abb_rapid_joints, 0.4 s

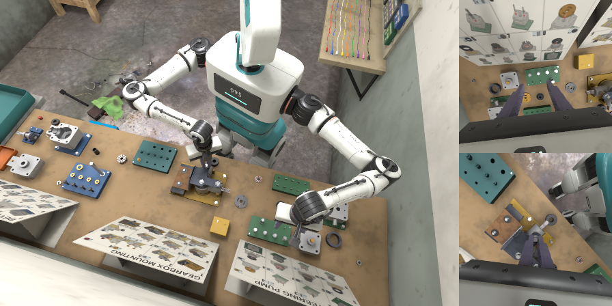R joints 86 15 -86 111 87 -94 -142, 345 -1 114, 0 0 -100, -84 54 0, 11. L joints 96 76 -78 107 96 -106 53, 400 400 212, 0 0 -100, 35 -94 0, 60. Torso joints 399. Base. Camera 674 333 1090, -39 -26 -88, -59 81 2
T_ROB_R: MoveAbsJ [85.5,14.9,-85.8,110.9,86.8,-94.3,-141.8], vmax, fine, tool0;
T_ROB_R: g_MoveTo 10.9;
T_ROB_L: MoveAbsJ [95.7,75.6,-78.4,106.7,96.4,-105.8,52.5], vmax, fine, tool0;
T_ROB_L: g_MoveTo 60.0;
Set_torso [398.6];
Set_base [0.0,0.0,0.0];

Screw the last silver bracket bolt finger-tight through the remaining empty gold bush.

T_ROB_R: MoveAbsJ [87.3,14.6,-87.0,111.0,88.1,-93.2,-111.1], vmax, fine, tool0;
T_ROB_R: g_MoveTo 0.0;
T_ROB_L: MoveAbsJ [96.5,75.6,-78.8,106.6,96.7,-106.1,52.5], vmax, fine, tool0;
Set_torso [395.7];
Set_base [-0.1,0.1,0.0];
